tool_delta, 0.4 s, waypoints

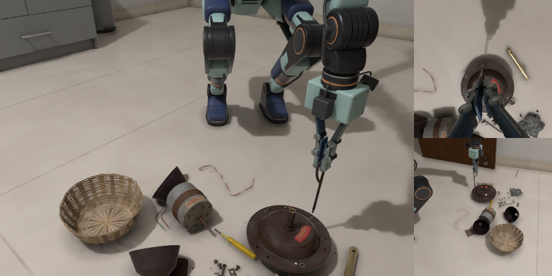R 250 408 565, 4 100 3, 64 0 -77, 4. Camera 636, 0 53 85, 100 0 0

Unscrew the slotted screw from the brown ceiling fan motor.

R505492500496500572496
